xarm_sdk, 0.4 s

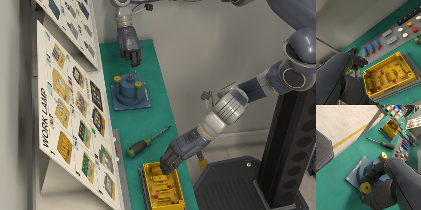R 440 -305 878, -1 0 -100, -5 100 0, 18, tips 15 29 124, 23 63 125, 6 61 124, -10 43 56, -22 42 51. L 426 247 939, 0 0 -100, -100 0 0, 96, tips 15 12 123, 21 -106 124, 4 -106 125, -13 -107 122, -28 -104 102. Base. Camera 794 1168 2146, -21 -68 -70, -96 27 3
right.set_servo_cartesian([440.1, -304.7, 877.5, 179.9, -0.3, -176.9])
right.set_gripper_position(157)
right.move_thumb(15.2, 29.0, 124.3)
right.move_index(23.3, 62.5, 125.1)
right.move_middle(6.1, 60.8, 124.1)
right.move_ring(-10.0, 42.8, 56.1)
right.move_little(-21.9, 41.7, 50.8)
left.set_servo_cartesian([425.8, 246.9, 938.9, 179.9, -0.1, -90.0])
left.set_gripper_position(850)
left.move_thumb(15.1, 12.0, 123.1)
left.move_index(21.1, -105.7, 124.2)
left.move_middle(4.0, -106.2, 125.3)
left.move_ring(-12.5, -106.9, 121.5)
left.move_little(-28.1, -104.4, 102.2)
base.move(0.0, 0.0, 0.0)

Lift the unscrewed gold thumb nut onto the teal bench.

right.set_servo_cartesian([435.6, -323.7, 830.4, 180.0, 0.0, -193.1])
right.set_gripper_position(25)
right.move_thumb(17.1, 37.9, 121.4)
right.move_index(22.3, 55.4, 123.1)
right.move_middle(6.2, 59.9, 123.9)
right.move_ring(-9.9, 42.3, 56.2)
right.move_little(-21.2, 40.9, 51.3)
left.set_servo_cartesian([425.7, 246.8, 939.1, 180.0, -0.1, -90.0])
base.move(-0.1, 0.1, 0.0)
